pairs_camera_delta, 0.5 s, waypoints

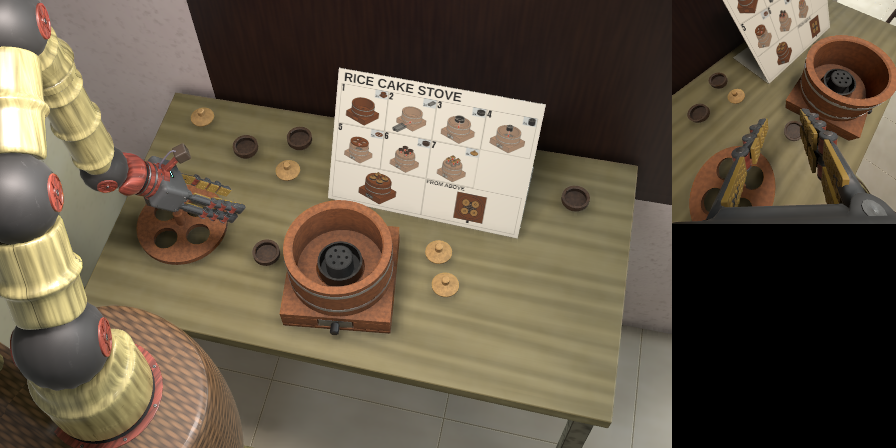R -216 -46 1691, 67 18 72, 41 72 -56, 48. Base. Camera 2368, -8 -53 -85

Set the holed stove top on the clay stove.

position x=-140 y=+9 z=+127 rotation rx=+2.4 ry=-7.4 rz=-11.9 | base forward=+0 left=+0 turn_left=+0.0
